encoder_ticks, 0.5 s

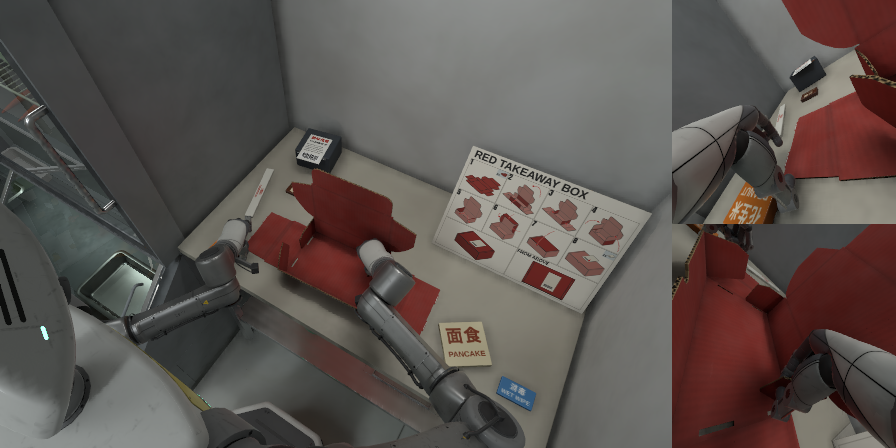R joints 39 40 -70 98 20 -34 24, 636 -72 833, 30 1 -96, 54 83 17, 0, tips 17 33 121, 21 47 120, 7 50 67, -11 47 60. L joints -4 19 -31 106 -38 -67 70, 533 279 814, 30 16 -94, -83 -43 -34, 30, tips 14 -18 122, 17 -81 123, 7 -47 80, -11 -43 72. Torso joints 811. Base. Camera 119 -300 1827, 48 32 -82, 53 -85 -2
2494,2500,1253,3163,2273,1659,2322,0,17,33,121,21,47,120,7,50,67,-11,47,60,2007,2265,1700,3253,1618,1285,2845,30,14,-18,122,17,-81,123,7,-47,80,-11,-43,72,811,0,0,2048

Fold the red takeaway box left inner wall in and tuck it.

2482,2492,1254,3144,2265,1675,2321,0,19,57,112,25,29,106,7,49,68,-11,46,60,2007,2263,1700,3241,1577,1306,2869,27,15,-21,123,17,-81,123,7,-47,81,-11,-43,71,810,0,0,2048
